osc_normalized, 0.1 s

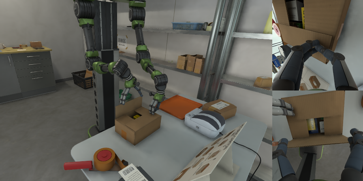R 532 -85 217, 19 4 -98, 21 -98 0, 126, tips 0 -89 137, 12 88 138, -12 88 138. L 599 42 117, 12 -52 -85, -18 83 -53, 0, tips 0 2 143, 12 -4 147, -12 -4 147. Base. Camera 1298 -577 666, -76 52 -39, 55 84 4

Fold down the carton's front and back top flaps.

[-0.087, 0.000, -0.006, 0.003, 0.004, -0.016, -1.00, 0.000, 0.000, 0.000, 0.000, 0.000, 0.000, 0.000, 0.000, 0.000, 0.000, 0.000, 0.000, 0.000, 0.000, 0.000, 1.00, 0.000, 0.000, 0.000, 0.000, 0.000, 0.000, 0.000, 0.000, 0.000, 0.000, 0.000, 0.000]
